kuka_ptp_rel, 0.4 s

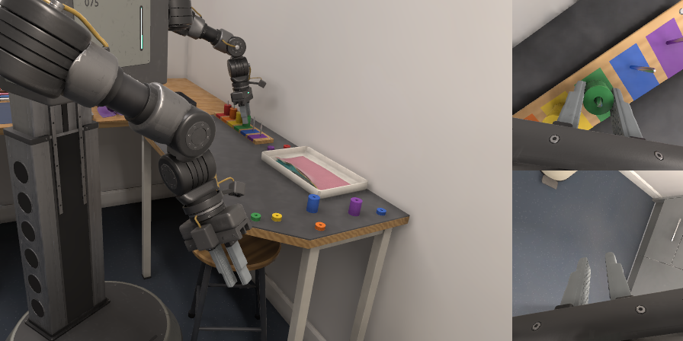R joints 93 24 -123 101 -45 -33 65, 608 -177 91, 52 5 -85, 84 10 53, 21. L joints 101 133 -119 88 -56 1 59, 51 743 46, 26 7 -96, 25 -97 0, 31. Torso joints 741. Base. Camera 918 -718 563, -44 81 -40, 85 51 10

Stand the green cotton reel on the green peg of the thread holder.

L: PTP_REL {A1 0.34, A2 0.06, A3 -0.37, A4 0.02, A5 0.19, A6 -0.31, A7 0.38}
L: GRIP(41.1)
